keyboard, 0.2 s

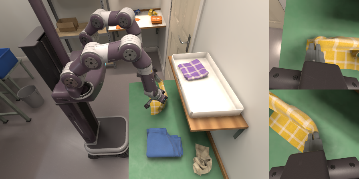R 133 775 612, 39 85 36, 73 -5 -68, 3. L 122 773 807, 56 83 -7, -6 -5 -100, 3. Base. Camera 1653, -5 73 68, 100 7 0

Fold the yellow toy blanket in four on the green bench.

R> a5 f4 s3 k1 e7 l1 L> a3 f4 s4 k1 e1 j1 z2
